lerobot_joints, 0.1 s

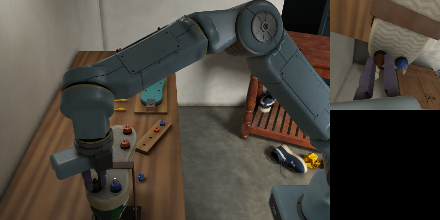R joints 15 38 44 79 -52 87 -117, 618 102 205, 1 0 -100, -84 -54 -1, 15. Torso joints 424. Camera 491 570 681, 0 -83 -55, -100 0 1
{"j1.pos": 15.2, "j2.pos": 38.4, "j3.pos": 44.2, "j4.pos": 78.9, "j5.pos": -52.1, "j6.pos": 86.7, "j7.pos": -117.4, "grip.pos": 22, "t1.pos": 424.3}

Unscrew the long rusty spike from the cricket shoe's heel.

{"j1.pos": 15.6, "j2.pos": 38.7, "j3.pos": 44.7, "j4.pos": 78.9, "j5.pos": -52.6, "j6.pos": 86.7, "j7.pos": -120.9, "grip.pos": 0, "t1.pos": 424.1}
